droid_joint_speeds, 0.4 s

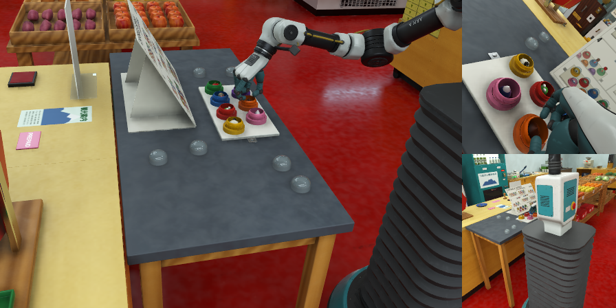R joints 16 46 92 60 -70 -23, 497 -442 858, 0 0 -100, 92 40 0, 17, tips 17 25 107, 17 69 108, 6 44 72, -10 40 62, -21 39 57. Torso joints 341. Base. Camera 892 741 1463, -24 -80 -55, -97 25 5

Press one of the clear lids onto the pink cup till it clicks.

[0.00, 0.02, 0.02, 0.01, -0.01, 0.02, 0.83, 0.000, 0.000, 0.000, 0.000, 0.000, 0.000, 0.000, 0.000, 0.000, 0.000, 0.003, 0.006, 0.002, 0.000, 0.003, 0.000, 0.000, 0.000, 0.000]
